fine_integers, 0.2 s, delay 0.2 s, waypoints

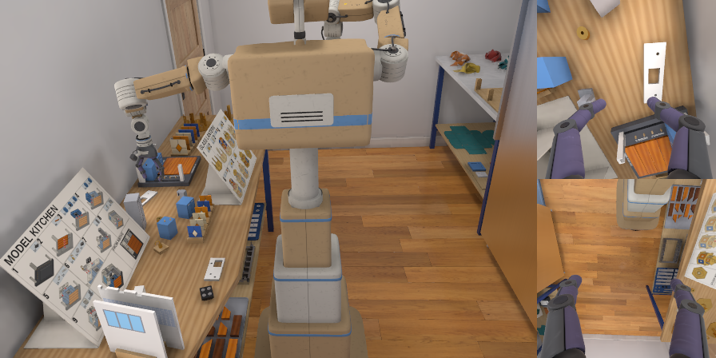R 390 -120 399, 0 0 -100, 0 100 0, 126, tips 0 -74 146, 0 74 147. L 161 630 127, 0 0 -100, 32 95 0, 60, tips 0 38 146, 0 -38 146. Base. Camera -1363 -21 959, 87 10 -49, 7 -99 -7
38965,-11952,39861,7,-31403,45,12610,0,-7439,14612,0,7365,14673,16068,63042,12744,5091,30996,-18,5988,0,3844,14557,0,-3805,14633,0,0,0

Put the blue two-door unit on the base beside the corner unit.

39001,-11940,39869,-3,-31404,28,12610,0,-7436,14613,0,7360,14675,16079,63052,12713,5038,31054,14,6036,0,3869,14560,0,-3841,14636,-8122,5,-13
